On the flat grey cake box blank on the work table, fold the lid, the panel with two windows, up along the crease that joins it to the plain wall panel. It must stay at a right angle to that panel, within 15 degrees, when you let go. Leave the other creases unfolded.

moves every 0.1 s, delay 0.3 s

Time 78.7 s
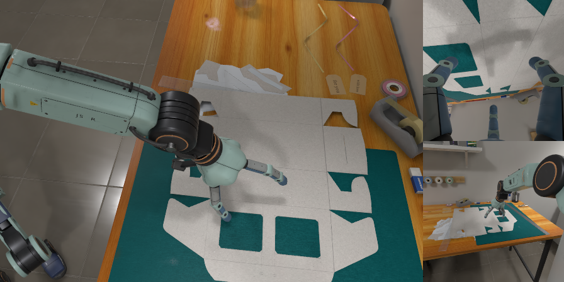C555 R514666338550587506553464577136t500424647i566538647m434538646e399586337

R500502500
hold
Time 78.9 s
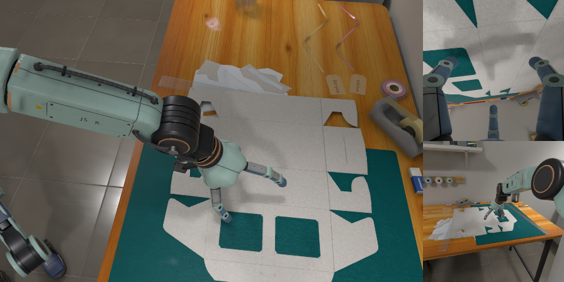C555 R514668339550587506553465577136t500424647i566538647m434538646e400587338

hold
hold
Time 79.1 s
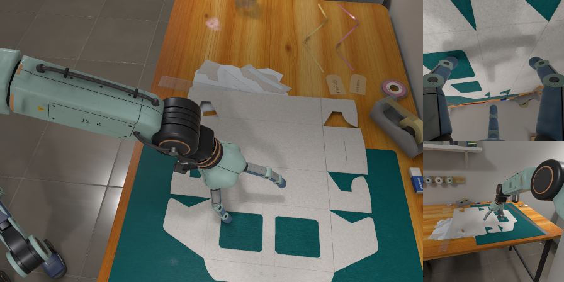C555 R514668339550587506553464577136t500424647i566538647m434538646e400588338

hold
hold
R500502500
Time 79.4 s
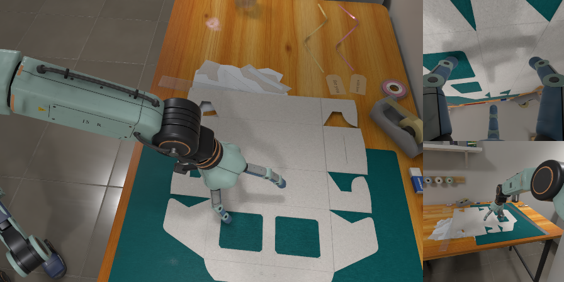C555 R514668339550587506553464577136t500424647i566538647m434538646e400588338

R500503500
R500504500
R500500500
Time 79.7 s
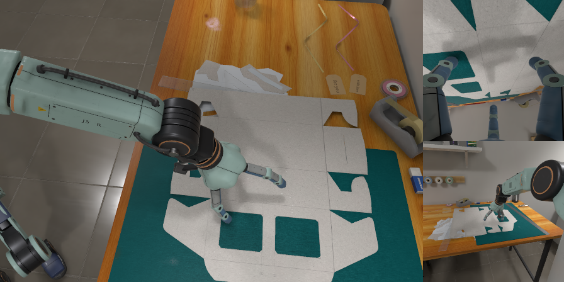C555 R514669339550587506553464577136t500424647i566538647m434538646e400588338

hold
hold
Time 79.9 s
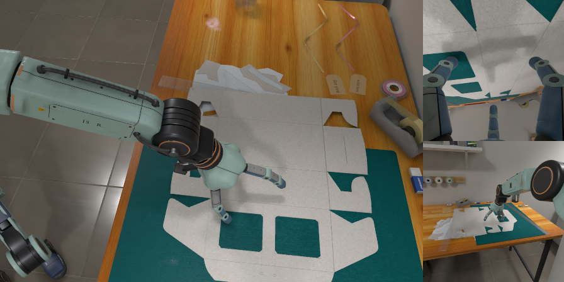C555 R514669338550587505553465577136t500424647i566538647m434538646e400588338

hold
hold
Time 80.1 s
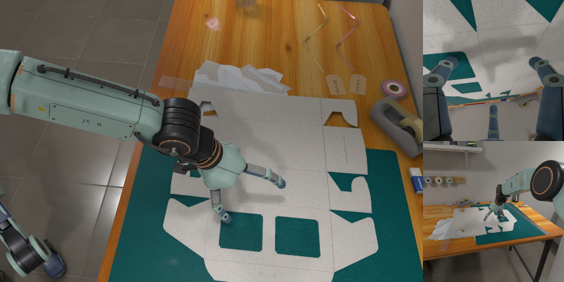C555 R514669339550587505553465577136t500424647i566538647m434538646e400588338

Rt500500499
R499501501
R496501502
R492502504
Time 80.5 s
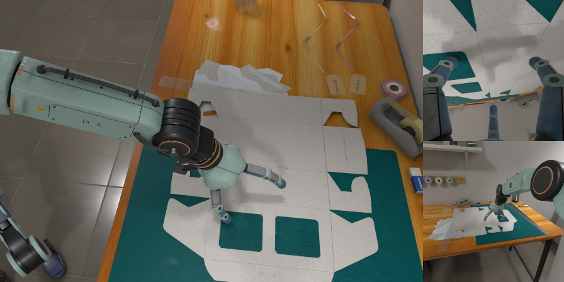C555 R514669339550587505553465577136t500424647i566538647m434538646e400588338

R489502506
R485501508
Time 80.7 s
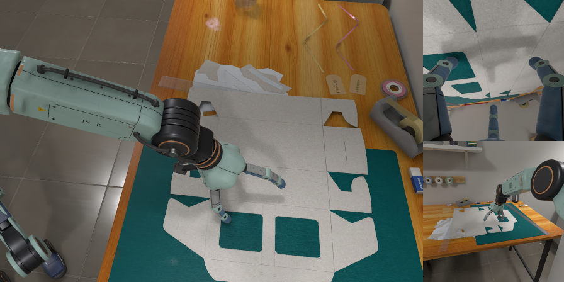C555 R513669339550587505553465577136t500424646i566538647m434538646e400587338

R481502510t500499500
R475502513
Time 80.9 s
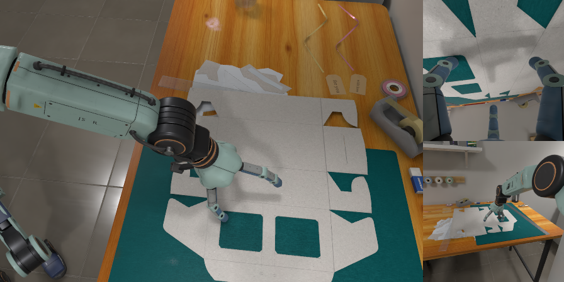C555 R511669340550586505553465577136t500425646i566538647m434538646e398583338

R469501516t500498501
R465502518
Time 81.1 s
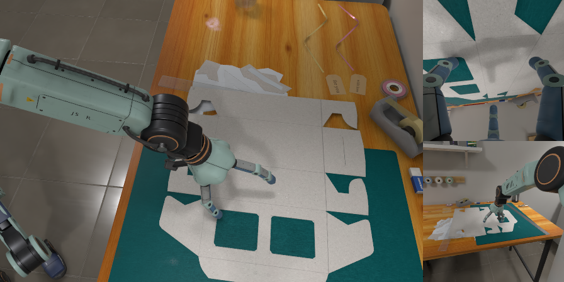C555 R506669343550586505553465577135t500425646i566538647m434538646e396578338

R464502519t500498500
R464502519
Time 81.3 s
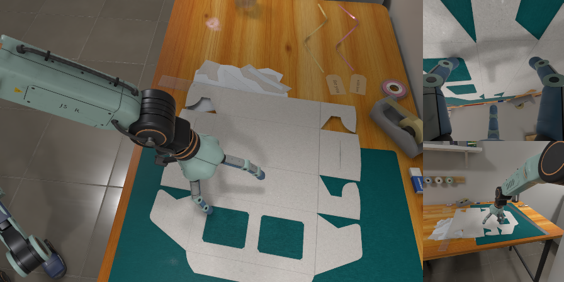C555 R498669346550586505553465577136t500425647i566538647m434538646e393572339

R464502519t500498499
R467502517t500498499
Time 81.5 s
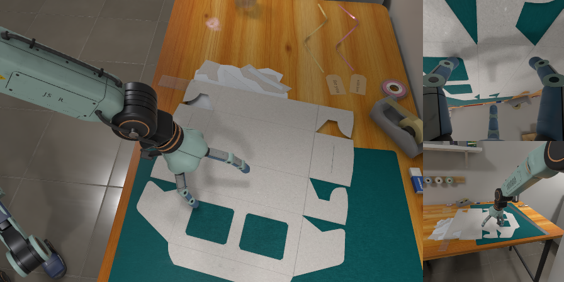C555 R493669349550586505553465577136t500425647i566538647m434538646e389565340

R472502515
R478501512
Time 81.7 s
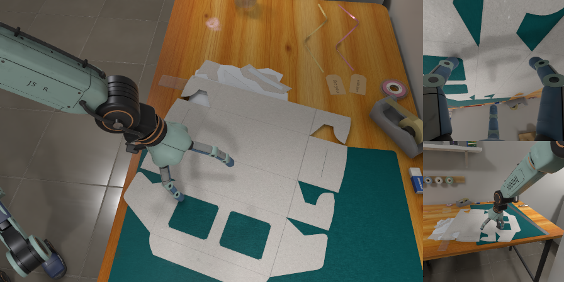C555 R485669353550586505553465577136t500424647i566538647m434538646e386560341

R484502509
R490502505
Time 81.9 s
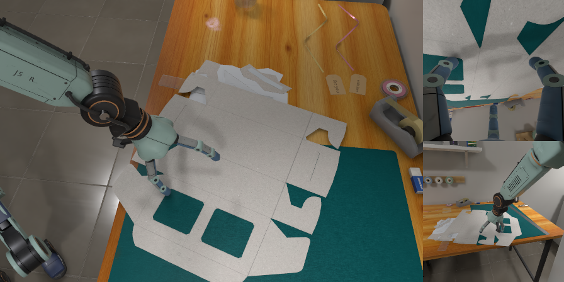C555 R477669356550586505553465577136t500424646i566538647m434538646e383557341

R495502503
hold
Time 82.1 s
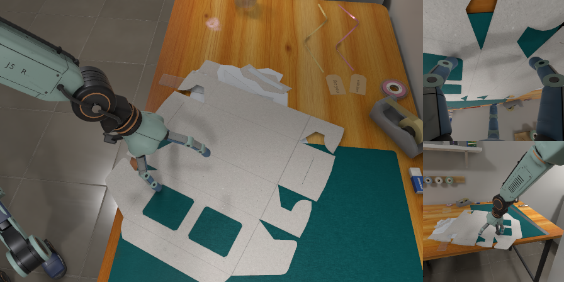C555 R475669358550586505553465577136t500424646i566538647m434538646e381555342

hold
hold
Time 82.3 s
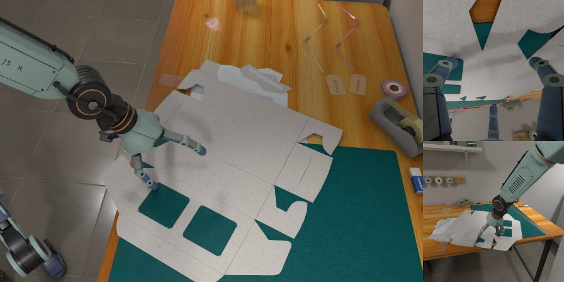C555 R473669358550587505553465577136t500424646i566538647m434538646e381554342

R494498498500503503500t500512500i490494500m511494500
R485494494500506508500
R473489489504512512500t500511500i490494500m510494500
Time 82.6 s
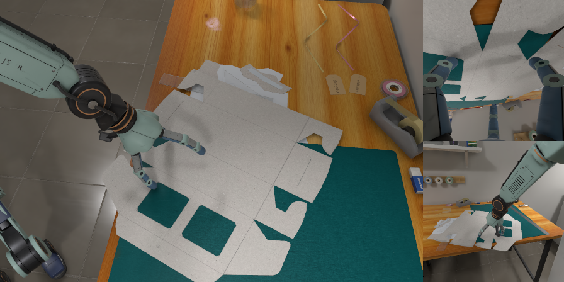C555 R473669358550587505553465577136t500424646i566538647m434538646e381554342

R463488485509518514500t500506500i490494500m510494500
R460490483514522514500t500504500i490494500m510494500
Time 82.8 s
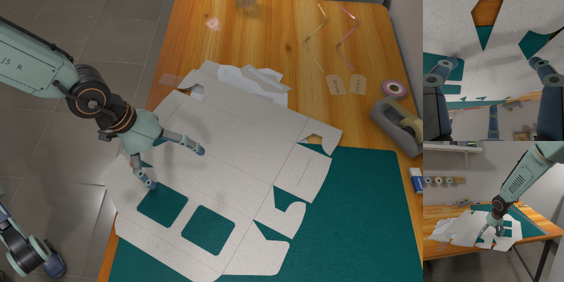C555 R471668357547588503556468576126t500429647i561536647m439535647e379552342

R462495484517525512500t500504500i490494500m510494500
R465499485519528511500t500506500i490494500m510494500
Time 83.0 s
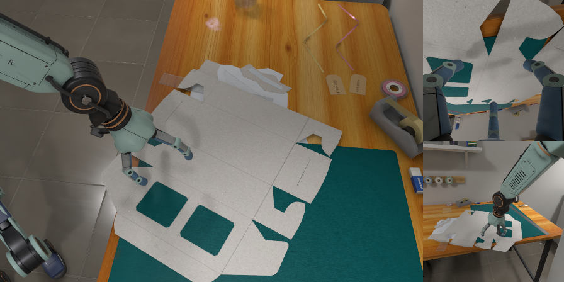C555 R462665353536593503570471565110t500436647i554531647m446531647e375549340

R469502486520528511500t500508500i490494500m510494500
R473504488521528511500t500509500i490494500m510494500
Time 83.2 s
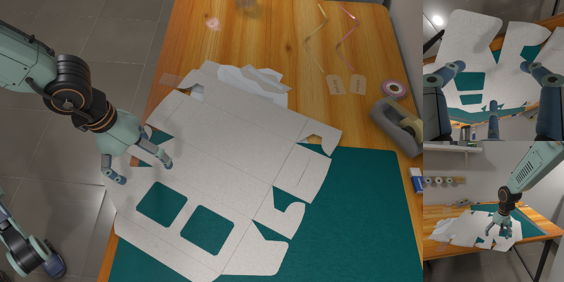C555 R455664351530595507580471552101t500438647i549528647m451528647e371546337

R477505491521528511500t500509500i490494500m510494500
R481507493521527511500t500509500i489494500m510494500
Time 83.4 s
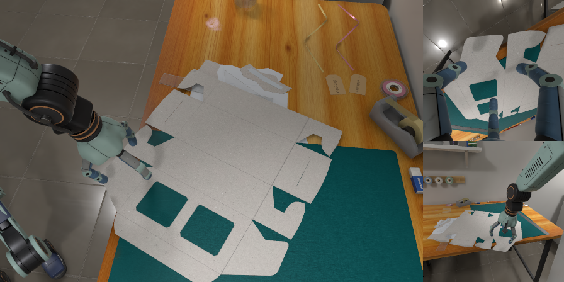C555 R446664347523596517593473524087t500443647i542524647m458524647e368544334

R485507495520525510500t500511500i489494500m511494500
R487508496521524510500t500512500i489494500m511494500
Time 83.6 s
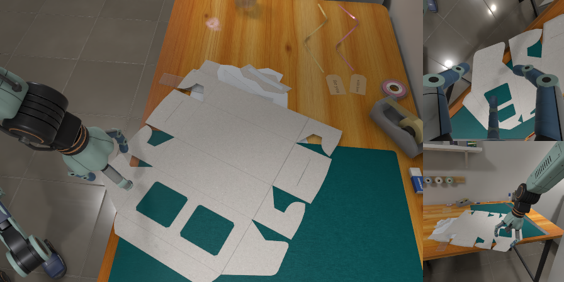C555 R441665345520594527598480499074t500449647i537521647m464521647e367544330

R490508497521522509500t500512500i489494500m511494500
R492509498522519508500t500512500i495497500m505497500
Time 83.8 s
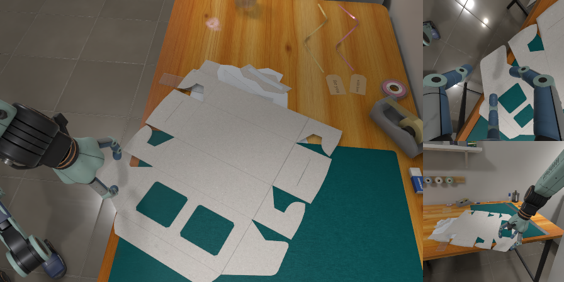C555 R437667344519591537597489477061t500454647i530518647m470517647e367545327

R493510499522517507500t500512500i495497500m504497500
R495510501522516506500t500509500i499499500m501499500
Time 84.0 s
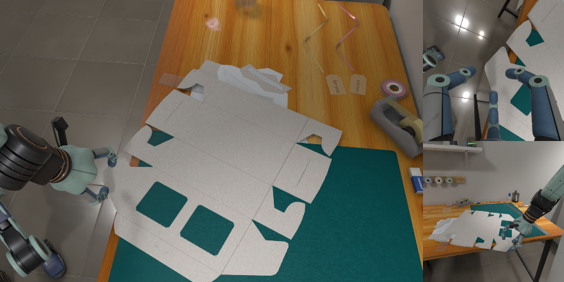C555 R435668344520585548592502460047t500462647i524514647m476514647e368547323

R497510502522515505500t500507497i488493495m512493495
R499510504521516505500t500504500i499499500m501500500
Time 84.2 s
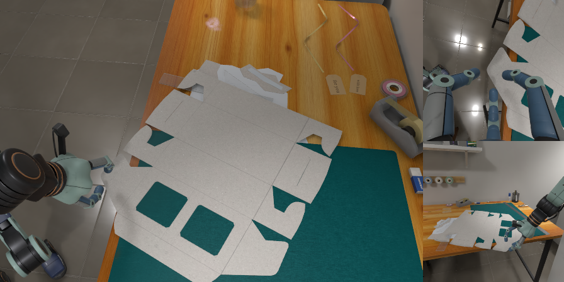C555 R434670344521580556587511452039t500467647i522513647m478513647e370551319

R502511506521517505500t500508497i489494495m510494495
R506510509519514503500t500516494i482490490m517490490
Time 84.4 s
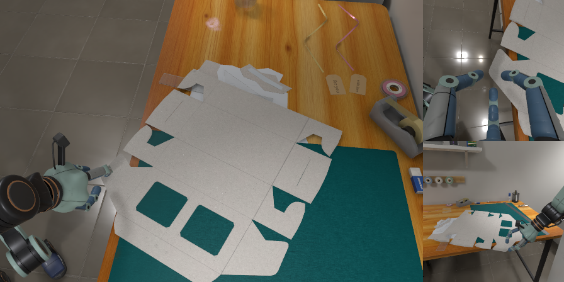C555 R433672345526569568578527443031t500474646i519511646m481511646e373555315

R510509511515509501500t500500501i504502501m496502501
R511507512511503498500m491506504
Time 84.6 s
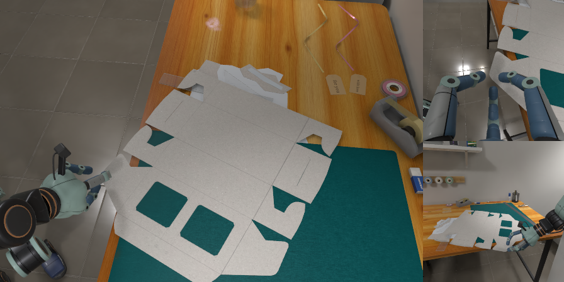C555 R434674346532559574568539439024t500477646i516509645m484509645e375560312

R510505511509499495500
R508503508507498495500i507504503
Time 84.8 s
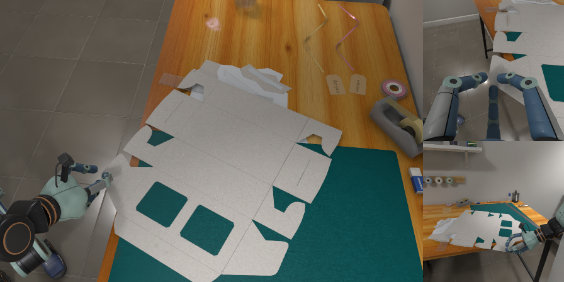C555 R435675348536552577564546439004t500486642i506504640m493504640e378564310

R505502505504498496500
R502501503502499497500
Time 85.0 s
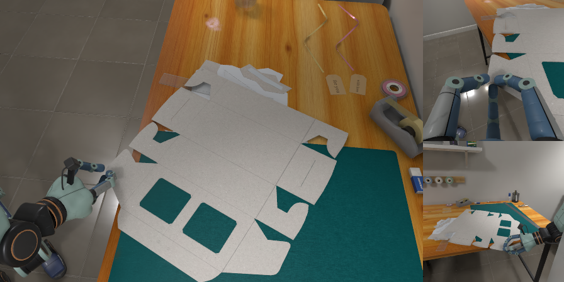C555 R438677351538544581565550443025t500478646i517510645m482510645e381569309

hold
hold
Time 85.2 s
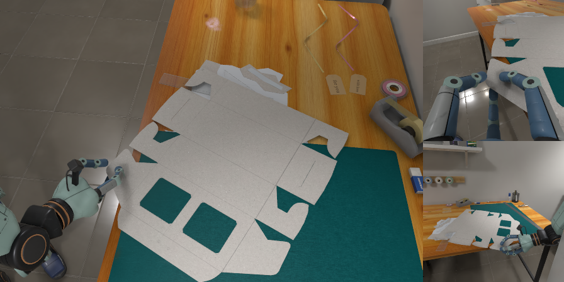C555 R439677353538540583567550445029t500477647i519511646m481511646e383571309

R502499505500501500500
R504499511500502500500
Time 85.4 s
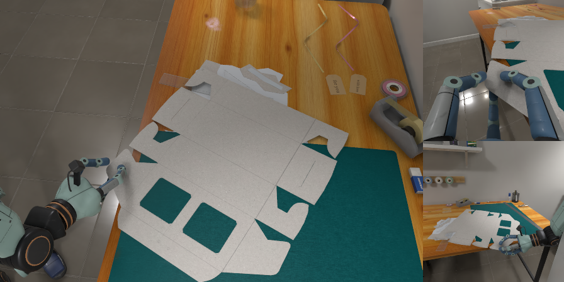C555 R440677353539539584568549446029t500477647i520511647m480512646e383572309

R504500513500503500500
R503500511500503500500
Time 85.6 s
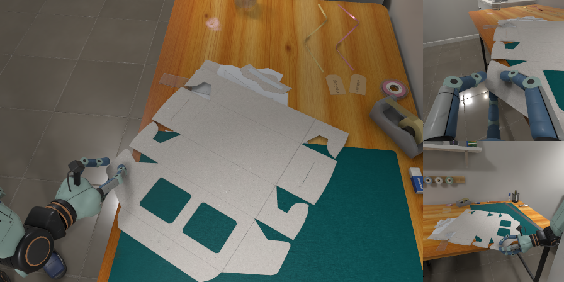C555 R440677354539539584568549445029t500477647i520511647m480512646e383572309

R502500507
hold
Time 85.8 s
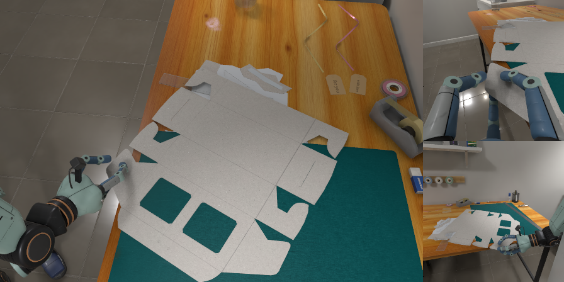C555 R441677356540539583567549445030t500477647i520511647m480512646e384571311

hold
hold
